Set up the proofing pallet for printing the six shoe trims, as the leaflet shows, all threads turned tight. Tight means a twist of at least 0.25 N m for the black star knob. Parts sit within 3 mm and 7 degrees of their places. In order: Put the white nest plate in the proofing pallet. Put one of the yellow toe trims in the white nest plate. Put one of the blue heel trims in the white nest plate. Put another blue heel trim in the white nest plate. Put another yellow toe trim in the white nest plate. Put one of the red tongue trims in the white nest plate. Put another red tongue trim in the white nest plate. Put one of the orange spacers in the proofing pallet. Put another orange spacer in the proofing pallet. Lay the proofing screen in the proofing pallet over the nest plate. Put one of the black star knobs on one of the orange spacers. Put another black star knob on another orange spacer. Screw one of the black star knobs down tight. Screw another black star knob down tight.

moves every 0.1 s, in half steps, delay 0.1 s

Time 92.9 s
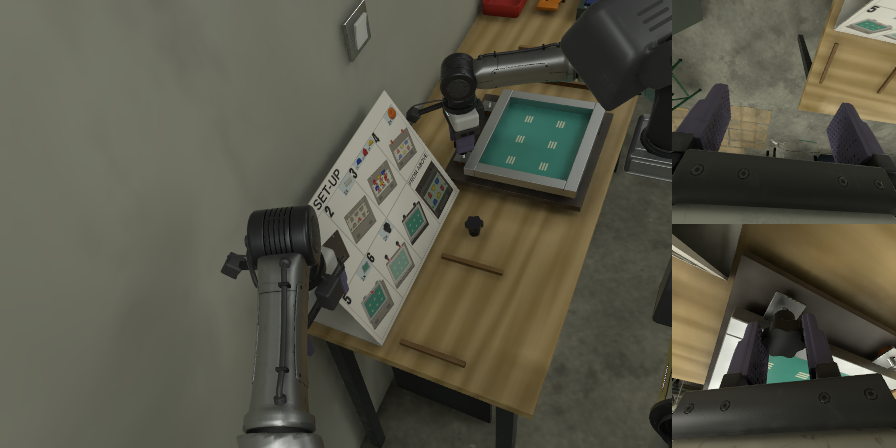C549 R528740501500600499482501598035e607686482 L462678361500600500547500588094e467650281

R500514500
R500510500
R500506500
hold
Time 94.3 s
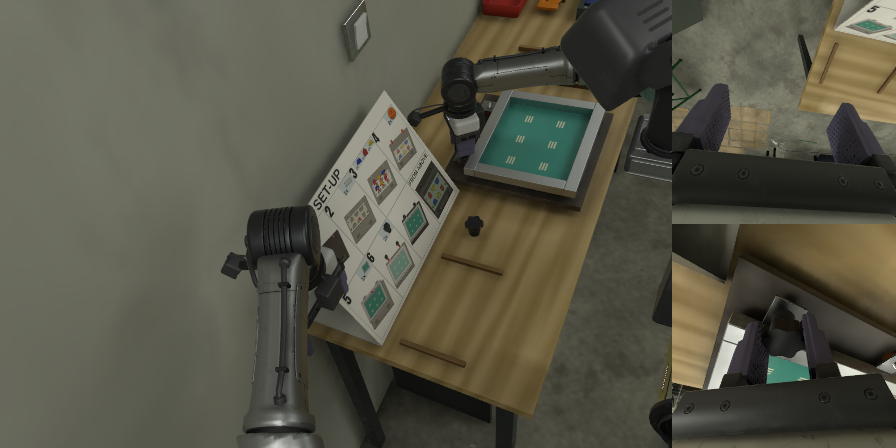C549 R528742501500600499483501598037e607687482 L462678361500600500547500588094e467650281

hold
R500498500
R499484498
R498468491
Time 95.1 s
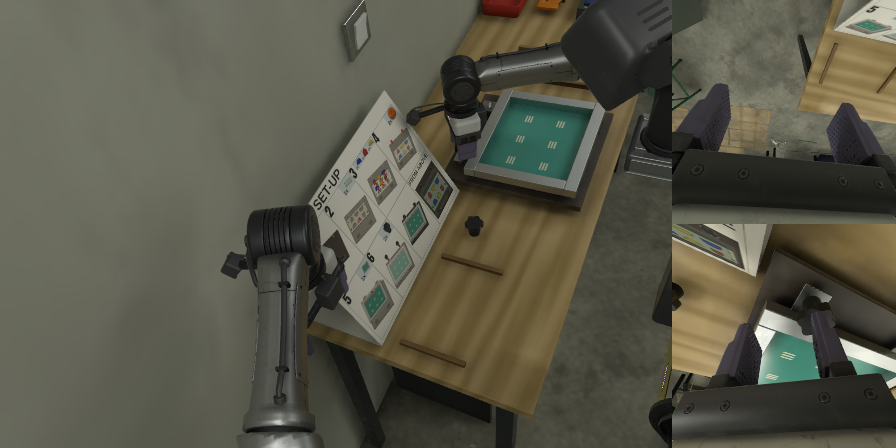C549 R528734490500600500487500599050e609685483 L462678361500600500547500588094e467650281

R499514370500522500500
R498526374500522500500
R499538391498518499500e478526491
R498544414498514499500e478524491
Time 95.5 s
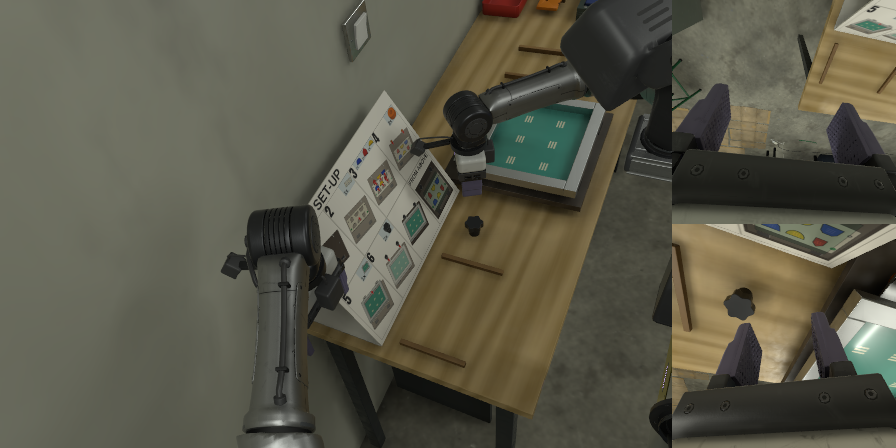C549 R527737464500600501502499600050e608689482 L462678361500600500547500588094e467650281

R499540441498510499500
R500528465
R501514484500502500500
hold
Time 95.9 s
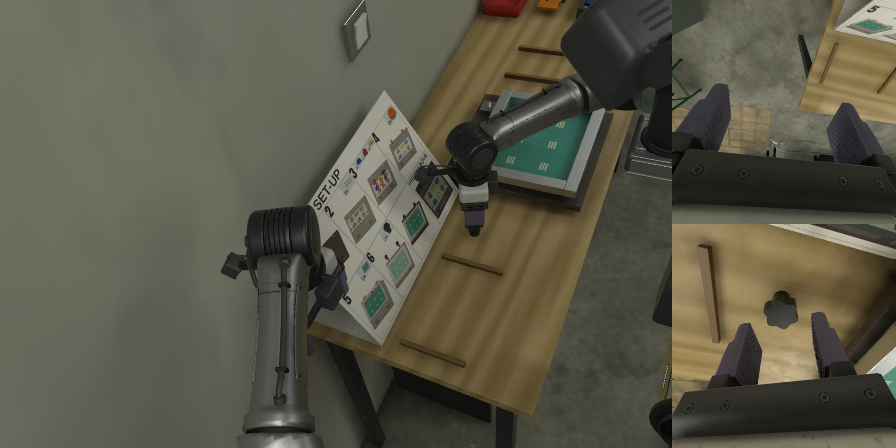C549 R527744454500600500508500600050e605693480 L462678361500600500547500588094e467650281

R500500500
hold
R500502500
R500512500
R500526500500502500500
R498538499
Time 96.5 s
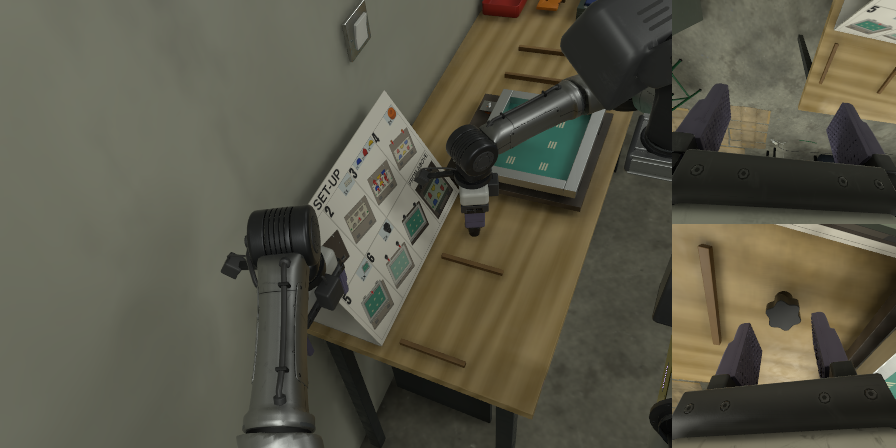C549 R527745453500600500509500600050e604694480 L462678361500600500547500588094e467650281

R500544500
R500536500
R500522500
hold
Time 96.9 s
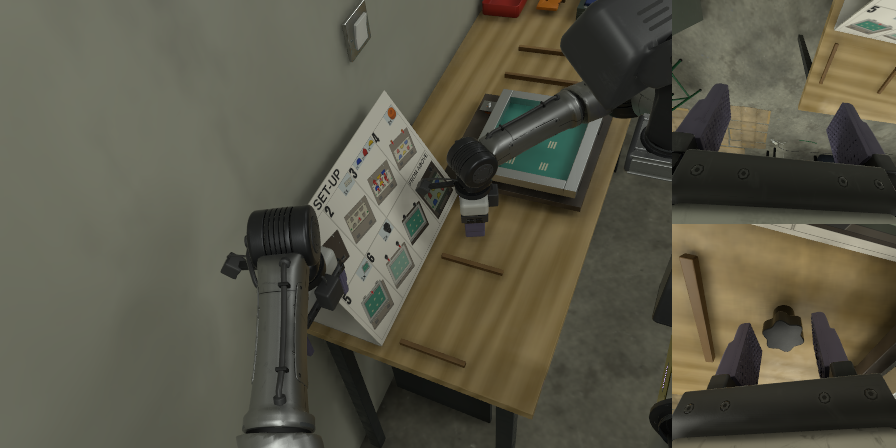C549 R527753453500600500509500600050e604697479 L462678361500600500547500588094e467650281

hold
R500500500
hold
R500500500500500500476
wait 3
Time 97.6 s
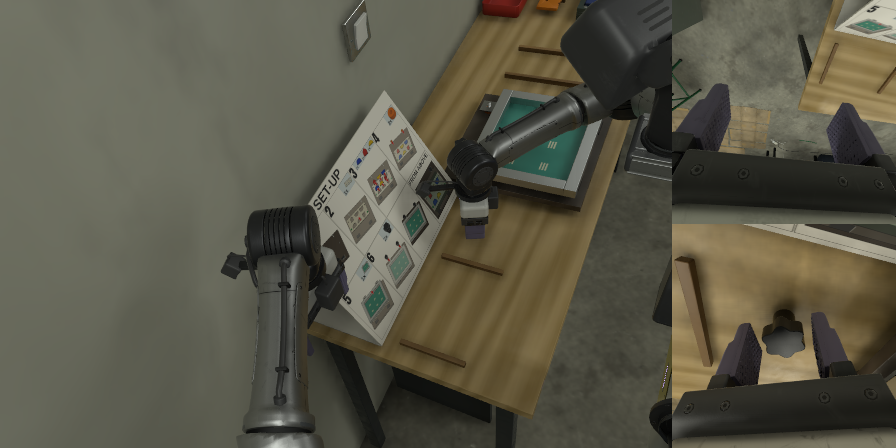C549 R527754453500600500509500600050e604697479 L462678361500600500547500588094e467650281

hold
hold
L501500502
R500492500 L508504515500494500500
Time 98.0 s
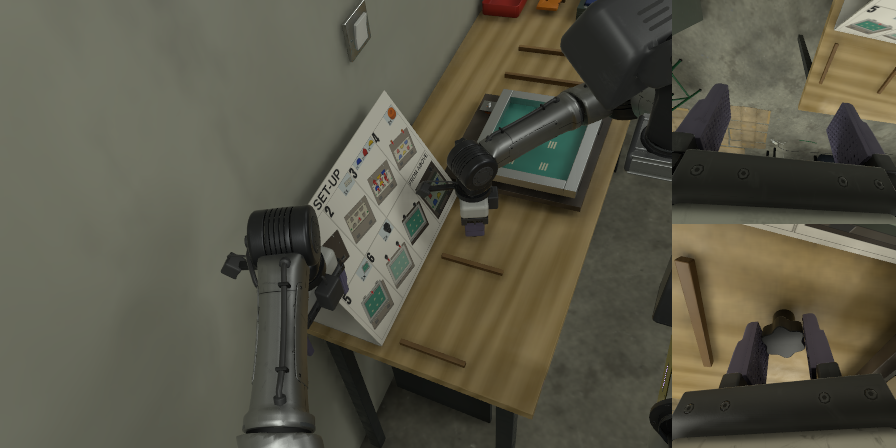C549 R527754453500600500509500600035e604697479 L462678361500600500547500588094e467650281

R500482500 L515508534500486500500
R499468502500498500500 L529514563500472500500
R501454502500494500500 L542520590500458500500
R502436507500486500500 L551524609500442500500
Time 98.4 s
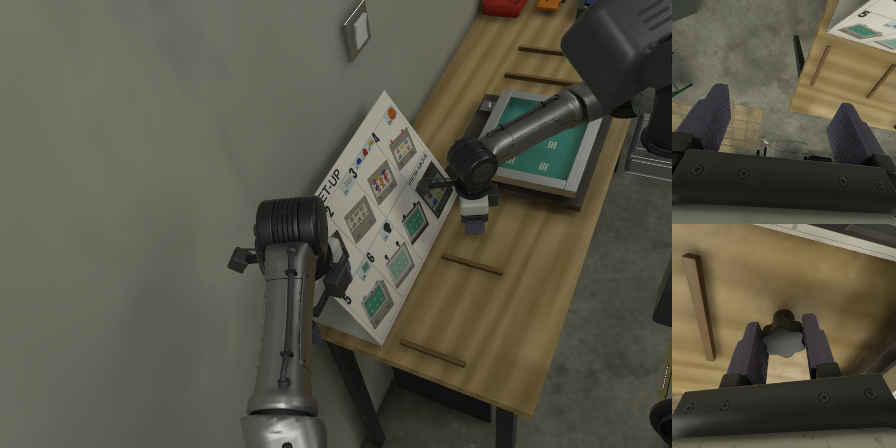C549 R527751453500600500509500600035e604696479 L465680367500600500538500593094e466650287

R504426516498478499500 L553526616500432500500e515494611
R509428532498468499500 L553526616502426501500e521494611
R513436548500464500500 L553526616502422501500e529496613
R519452562500462500500 L553526616502422501500
